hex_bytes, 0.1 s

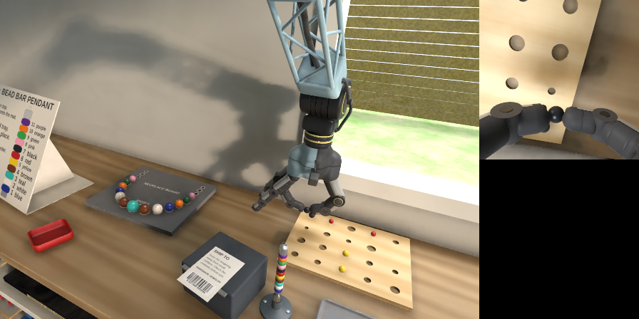R 173 417 576, -1 100 0, -96 -1 29, 11, tips 0 -21 158, 30 114 166, 0 13 160, -30 111 167. Camera 480, 2 44 90, 100 -3 0

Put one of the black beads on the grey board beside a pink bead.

7FC8C47D8800800800FFF800800800800800800800800800800800800
